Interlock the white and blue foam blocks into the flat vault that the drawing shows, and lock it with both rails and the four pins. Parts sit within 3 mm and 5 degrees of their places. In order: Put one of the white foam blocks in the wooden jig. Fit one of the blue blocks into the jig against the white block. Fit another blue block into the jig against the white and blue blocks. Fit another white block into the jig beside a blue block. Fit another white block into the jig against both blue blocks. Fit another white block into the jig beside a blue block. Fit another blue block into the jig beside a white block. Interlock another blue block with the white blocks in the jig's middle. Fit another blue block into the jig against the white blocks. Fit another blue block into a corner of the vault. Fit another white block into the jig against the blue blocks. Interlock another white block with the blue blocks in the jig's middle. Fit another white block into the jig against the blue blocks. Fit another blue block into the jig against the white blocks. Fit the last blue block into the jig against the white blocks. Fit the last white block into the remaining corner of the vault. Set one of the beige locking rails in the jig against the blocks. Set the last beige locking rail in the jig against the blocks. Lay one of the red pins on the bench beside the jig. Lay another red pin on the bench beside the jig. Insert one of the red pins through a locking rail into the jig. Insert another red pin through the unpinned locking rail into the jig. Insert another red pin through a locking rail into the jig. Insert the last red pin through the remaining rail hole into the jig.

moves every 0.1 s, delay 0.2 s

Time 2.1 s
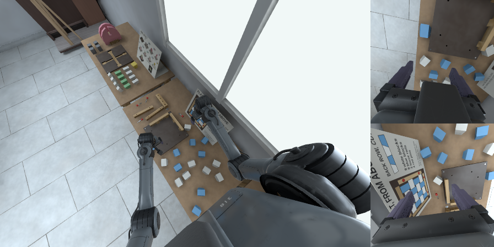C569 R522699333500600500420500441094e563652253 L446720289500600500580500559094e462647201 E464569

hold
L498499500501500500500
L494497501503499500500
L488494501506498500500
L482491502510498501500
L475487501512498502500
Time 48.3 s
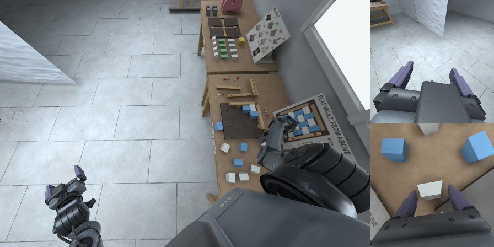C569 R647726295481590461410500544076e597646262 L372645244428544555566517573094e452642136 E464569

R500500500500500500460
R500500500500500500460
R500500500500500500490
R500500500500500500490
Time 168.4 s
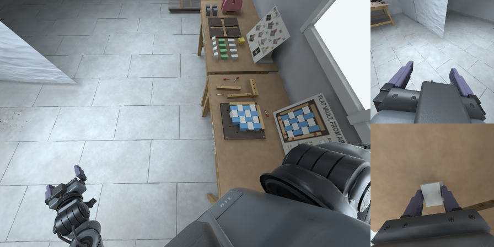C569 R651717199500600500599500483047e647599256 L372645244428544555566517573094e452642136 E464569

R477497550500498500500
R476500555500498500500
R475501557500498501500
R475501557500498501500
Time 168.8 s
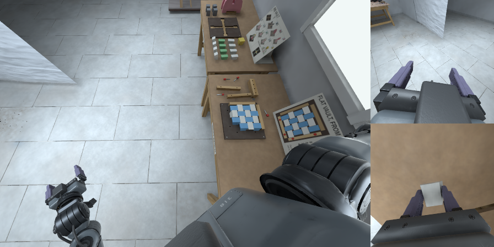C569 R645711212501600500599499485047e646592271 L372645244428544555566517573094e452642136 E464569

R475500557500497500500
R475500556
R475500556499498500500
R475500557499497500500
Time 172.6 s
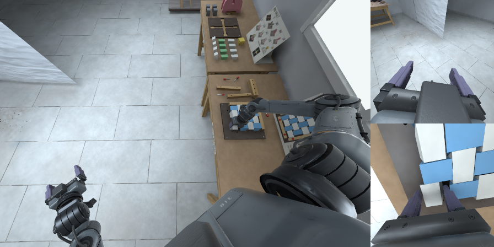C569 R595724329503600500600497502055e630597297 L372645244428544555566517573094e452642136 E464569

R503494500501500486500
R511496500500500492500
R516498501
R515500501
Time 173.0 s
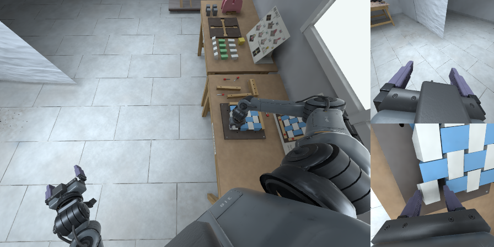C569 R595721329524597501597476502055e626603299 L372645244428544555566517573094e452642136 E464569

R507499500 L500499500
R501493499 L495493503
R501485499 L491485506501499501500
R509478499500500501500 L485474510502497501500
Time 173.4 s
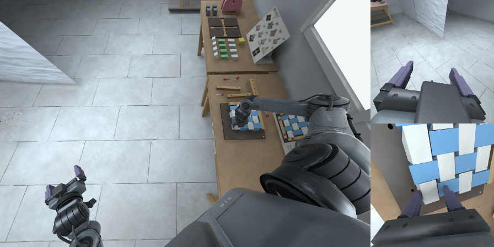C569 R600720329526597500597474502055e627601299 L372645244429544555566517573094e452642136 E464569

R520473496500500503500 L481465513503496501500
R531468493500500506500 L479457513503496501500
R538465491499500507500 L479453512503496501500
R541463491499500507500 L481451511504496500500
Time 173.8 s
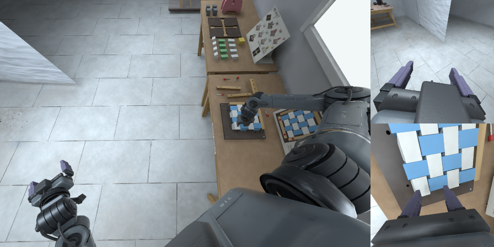C569 R606710328523597501597477502055e631590300 L365632248425541553563516576094e446644143 E464569

R542461491500500508500e496426500 L483451510504496500500
R543461490500500508500e491435498 L486451508504497500500
R543462489500500508500e490444494 L489451506504498499500
R539465491500500507500 L491451505504499499500
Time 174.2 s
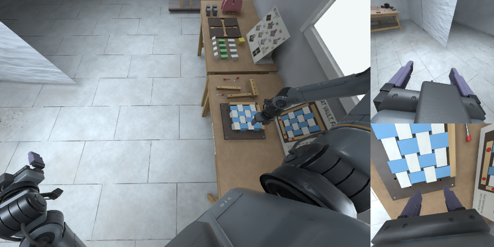C569 R624693323512599500599488502055e633557301 L357610253422537551558512581094e436645160 E464569

R533470493500500506500 L493451504504499499500
R524479494499500505500 L496453502504499498500
R515487496 L498458500503500498500
R508493499500500501500 L500469500502501499500
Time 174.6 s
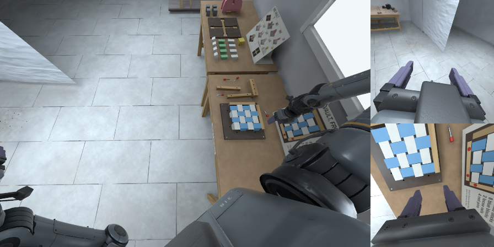C569 R640679319503600500600497502055e629538298 L353589255422536552557506582094e434644187 E464569

L500479500502500500500
L500490500
hold
L500500500
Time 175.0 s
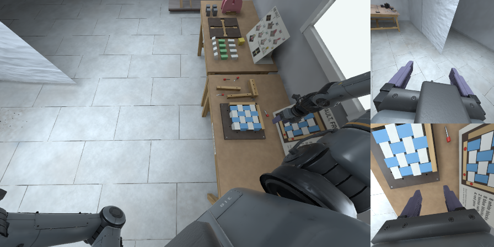C569 R643676319501600500600499502055e629535296 L353577255423535553558502582094e431638203 E464569

hold
hold
B498499506
B494496517
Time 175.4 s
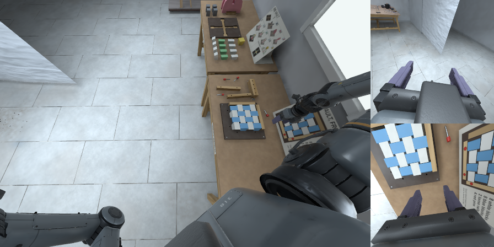C569 R643676319501600500600499502055e629535297 L353577255423535553557502582094e430638203 E464569

B490493529
B487490539
B484487549
B481485558
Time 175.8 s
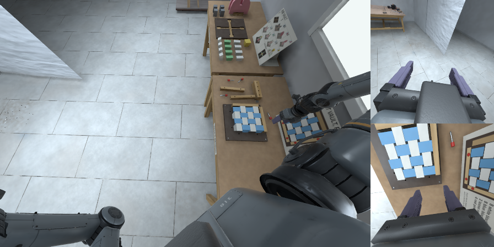C568 R645675323501600500600499504055e631534299 L356576252422535551555502583094e434637204 E464569

B479483565
B477481571
B476480575
B475480576
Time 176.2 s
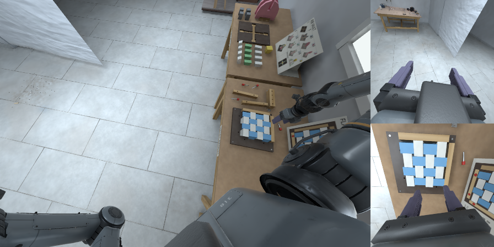C569 R643673322501600500600499503055e628531300 L353573255422535552556502583094e431634204 E464569

B475480576
B476481574
B478482571
B479483565
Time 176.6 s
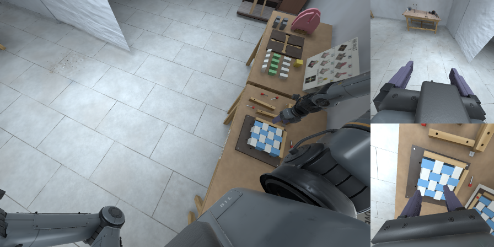C569 R643678323501600500600499505055e631536298 L355578250421535551555502584094e433639204 E464569

B481485558
B484487549
B488490539
B491493528
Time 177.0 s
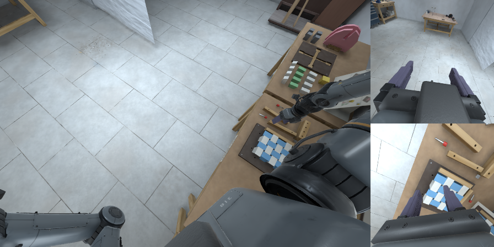C568 R642673322501600500600499503055e628531300 L352573256423535553557502582094e430634205 E464569

B494496516
hold
hold
hold
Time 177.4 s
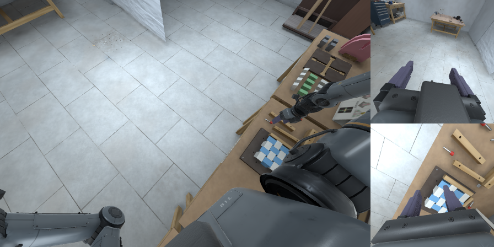C569 R642674321501600500600499503055e627532298 L352574255423535553557502582094e430635204 E464569

hold
hold
R500501500 L500501500
R500505500e500505500 L500504500e500505500
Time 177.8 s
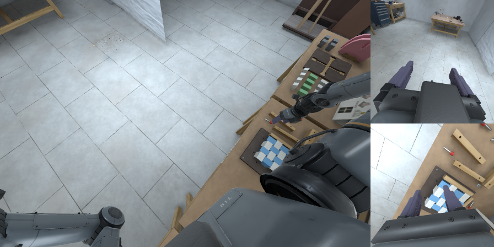C569 R642674321501600500600499503055e628532298 L352574255423535553557502582094e430635204 E464569

R500511500e500511500 L500511500e500511501
R500517500e500517500 L500518500e500518500
R500522500e501522500 L500522500e501522498
R500526500e501525501 L500525500e502523497
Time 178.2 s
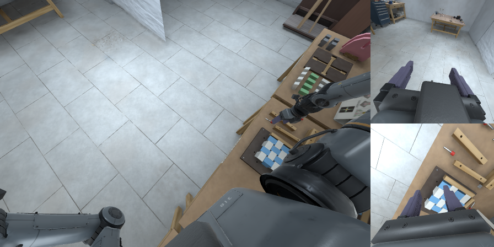C570 R645678316501600500600499500055e630536294 L354579258424535554559502581094e430639204 E464569

R500525500e501524501 L500525500e502523497
R500521500e500521500 L500522500e501521499
R500520500e500520500 L500520500e500520500
R500520500e500520500 L500519500e500520501
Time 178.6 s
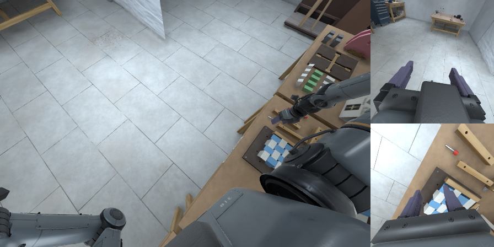C569 R642677316501600500600499502055e627534295 L351577254423535553558502582094e429636200 E464569

R500519500e500519500 L500519500e500520501
R500518500e499518500 L500518500e499519501
R500519500e500519500 L500519500e499520501
R499521500e500521500 L500521500e500521500
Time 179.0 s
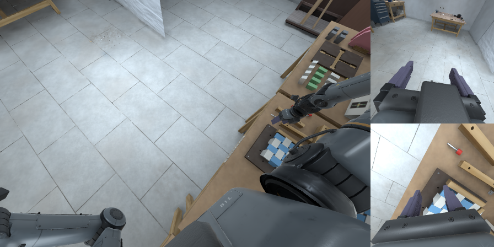C569 R641676321501600500600499502055e627534299 L351577257423535553557502582094e429636204 E464569

R500521500e500521500 L500522500e500521500
R500518500e499518499 L500518500e499519502
R500512500e498512498 L500511500e497515505
L500504500
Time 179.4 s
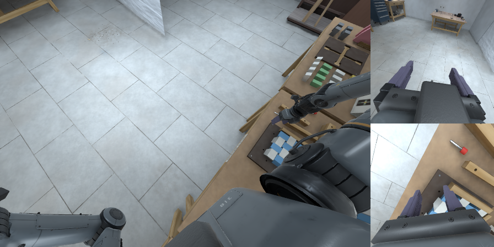C569 R642676321501600500600499501055e628533300 L351577261423535554558502581094e428636207 E464569

hold
hold
hold
L500501500
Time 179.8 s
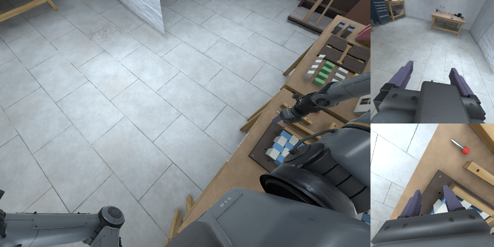C569 R641675320501600500600499503055e626533297 L351575255423535553557502582094e429636203 E464569

E498500
E481500
E453500
E424500
E411500
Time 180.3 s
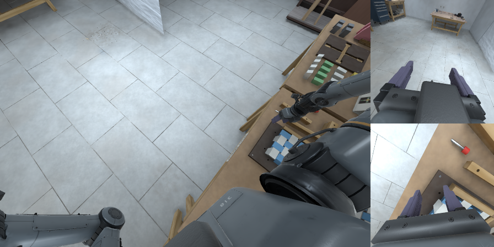C569 R640675321501600500600499503055e626534298 L351576254422535552556502583094e429637203 E463569

E419500
E447500
hold
hold
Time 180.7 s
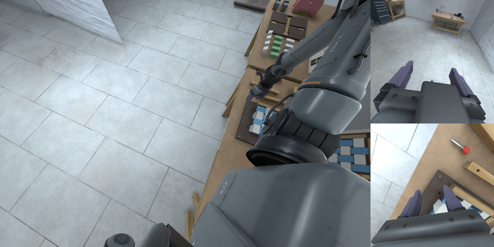C569 R611675361501600500594499533055e604533335 L354575210410535527529502596094e444636185 E446569

hold
hold
hold
hold
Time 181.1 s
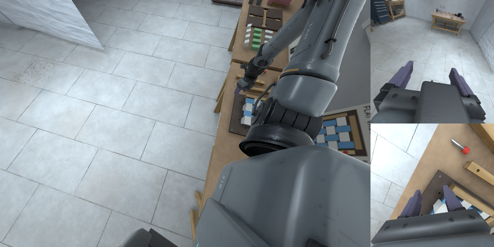C569 R590675374501600500589499546055e586533348 L357575190407535514516502599094e449636177 E438569

R507501502500496500487
R516502506500491500500
R527502510500485500500
R536503513500480500500
R545504516500475500500
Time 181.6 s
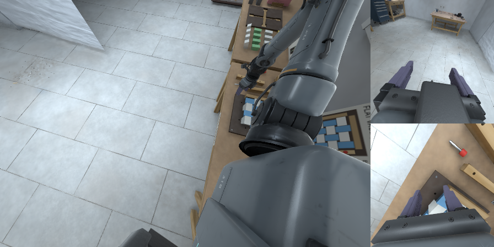C569 R594675376501600500584499554052e586534348 L357575190407535514515502599094e449636177 E438569

R551505518500471500500
R553505519500469500500
R552505519500470501500
R547507517500474501500
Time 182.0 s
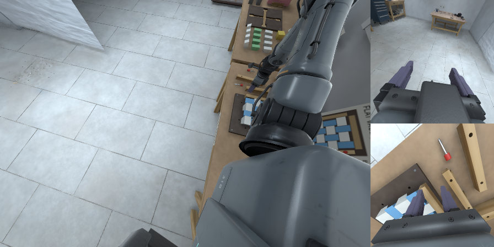C569 R615677384501600500556500583042e587540351 L357575190407535514516502599094e449636177 E438569

R539509514500480500500
R526510509500488500500
R514510505501495500500
R506507502
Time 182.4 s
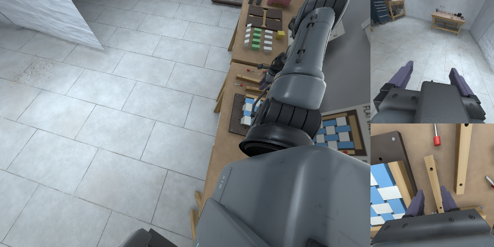C569 R634680391500600499524501597042e592555352 L357575190407535514516502599094e449636177 E438569

R502504501
R501501501500500499500
hold
hold
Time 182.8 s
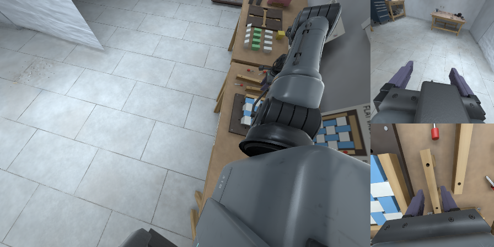C569 R636683392500600500521500598042e594560352 L357575190407535514515502599094e449636177 E438569

hold
R500509500
R500518500
R500521499500499501500
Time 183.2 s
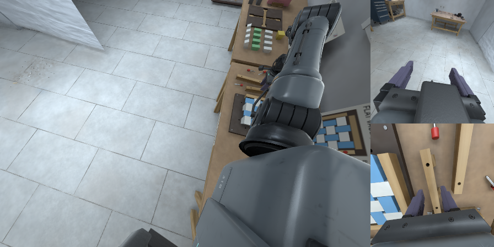C569 R636683392500600500521500598042e594560352 L357575190407535514515502599094e449636177 E438569

R501518500501499501460
R501512500501500500460
R500506500500500500460
R500502501500500500462
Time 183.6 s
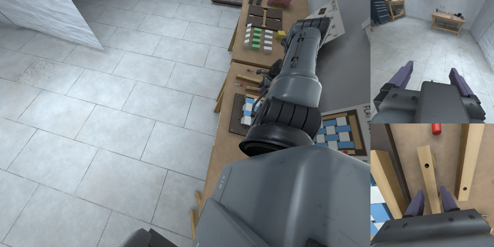C569 R636692391499600500520500598042e595568351 L357575190407535514515502599094e449636177 E438569

R500500500
hold
hold
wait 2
R500491500
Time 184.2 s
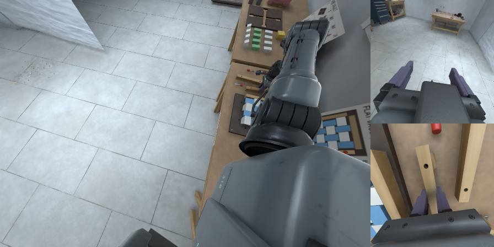C569 R636692391499600500520500598023e595569351 L357575190407535514515502599094e449636177 E438569

R500481500499500499500
R501468502
R500461501500501500500
R496466497500504500500
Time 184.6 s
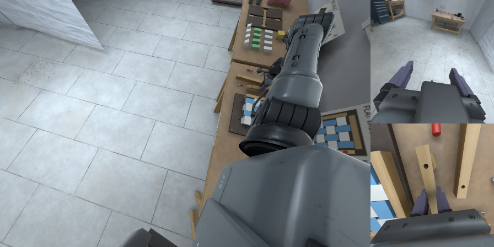C569 R636687391500600500520500598023e595565351 L357575190407535514515502599094e449636177 E438569

R491478492500509500500
R483490485500517500500
R476497479500524501500
R470500474499531500500
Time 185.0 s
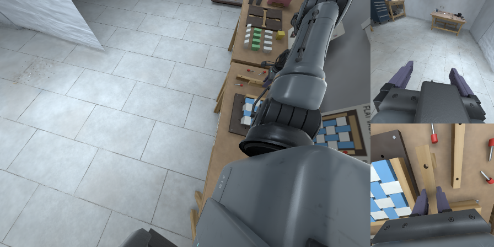C569 R634674389501600500530499595023e591551352 L357575190407535514515502599094e449636177 E438569

R465500471499535500500
R463500469500537500500
R463500468500538500500
R464500468500538500500
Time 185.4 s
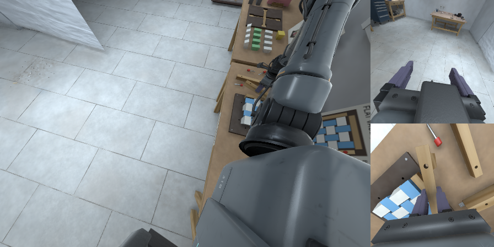C569 R620674377500600500572500570023e588540350 L357575190407535514515502599094e449636177 E438569

R463500469500537500500
R464500469500537500500
R465500470500536501500
R471500474500530501500
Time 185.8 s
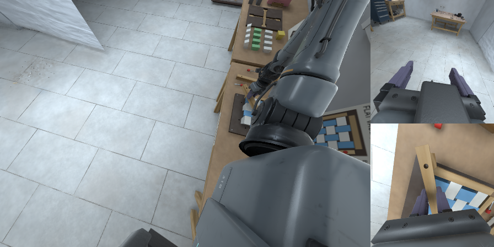C569 R606674365501600500597499526023e588532347 L357575190407535514515502599094e449636177 E438569

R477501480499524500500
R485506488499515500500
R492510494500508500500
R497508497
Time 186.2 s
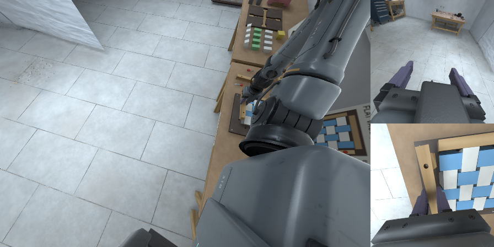C569 R592675353500600500597500477023e590529344 L357575190407535514515502599094e449636177 E438569

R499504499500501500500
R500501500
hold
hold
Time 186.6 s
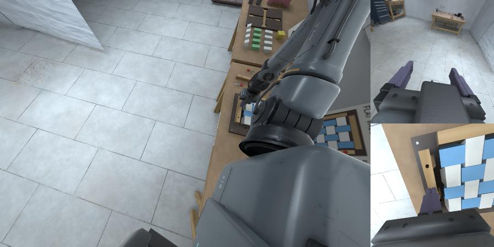C569 R590678352500600500596500472000e591532345 L357575190407535514515502599094e449636177 E438569

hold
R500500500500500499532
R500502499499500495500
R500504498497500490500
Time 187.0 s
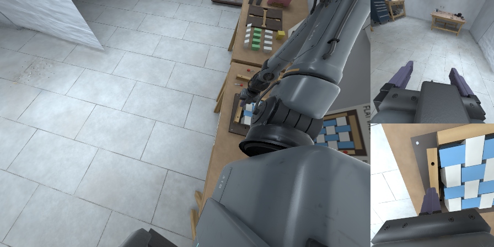C569 R591677352501600500596499473000e591532345 L357575190407535514515502599094e449636177 E438569

R500506497495500484500
R500506497494500481500
R500506497495500483500
R500507499497500488500
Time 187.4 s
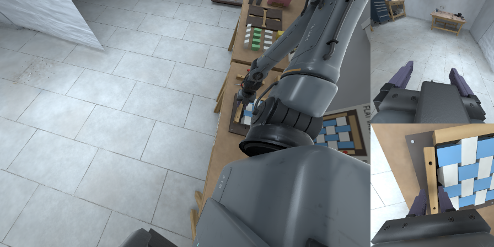C569 R591679351515599496595485473032e589535348 L357575190407535514515502599094e449636177 E438569

R501509499498500494500
R501509499
R500508500500500499500
R500507500
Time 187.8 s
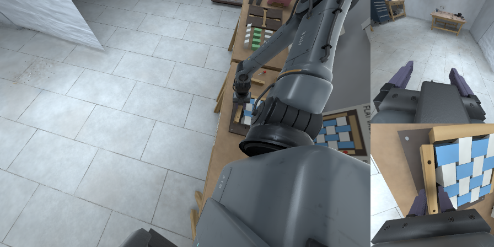C569 R591683350532594490591466474032e588545351 L357575190407535514515502599094e449636177 E438569

R503504499
R507501498
R508500498
R506500498
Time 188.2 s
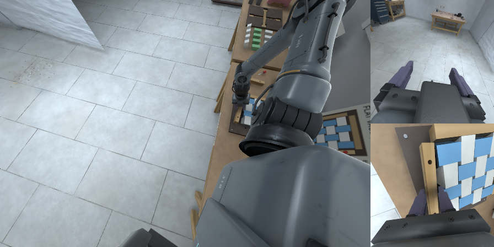C569 R592685350533594490590466474032e589548352 L357575190407535514515502599094e449636177 E438569

R506501498
R505501498
R504500499
R503500499
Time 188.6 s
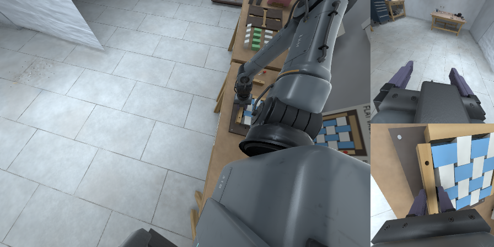C569 R594685349533594491590466474032e589547352 L357575190407535514515502599094e449636177 E438569

R503500499
R502499500
R499492501500499500500
R497486505500497501510
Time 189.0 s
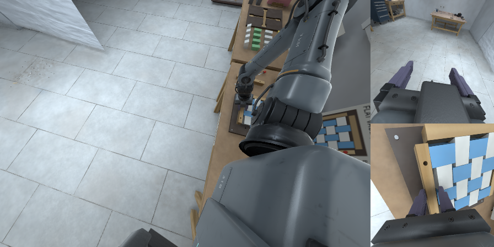C569 R595685349533594491590466474032e588546352 L357575190407535514515502599094e449636177 E438569

R501488515499492502500
R508493525498485503500
R515496537497477505500
R520498548497469507500
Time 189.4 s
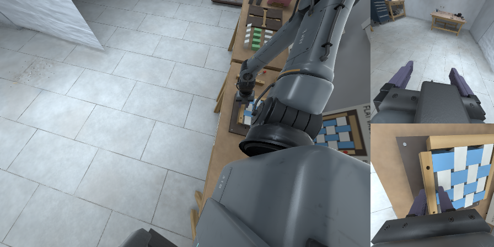C569 R596681353532595492593467483037e588542351 L357575190407535514515502599094e449636177 E438569

R523499554496465509500
R524498556496464509500
R523498557496463509500
R523499556496462509500
